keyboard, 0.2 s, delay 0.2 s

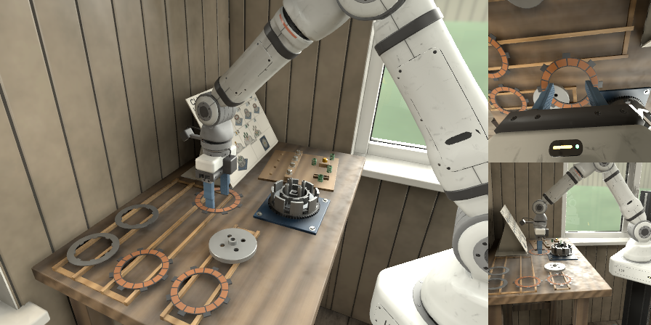R -62 418 669, -1 100 0, 44 1 90, 61. Base. Camera 507, 0 44 90, 100 -1 0

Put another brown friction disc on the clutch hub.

> d41 r15 w15 z3
